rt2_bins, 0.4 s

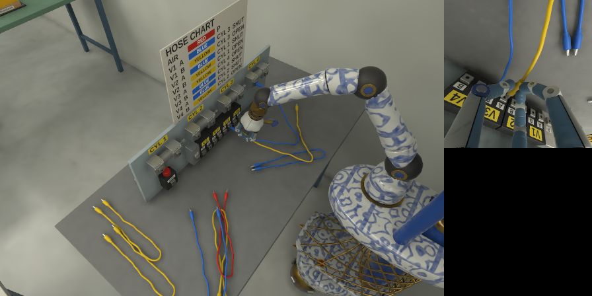R 614 142 99, 25 0 -97, -11 99 -3, 6, tips 0 -15 146, 7 7 143, -4 8 143. Base. Camera 189 832 1042, 38 -48 -79, -78 -62 0

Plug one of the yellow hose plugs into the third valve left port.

0 152 138 110 127 128 130 235 128 128 128 128 128 128 128 128 128 128 128 128
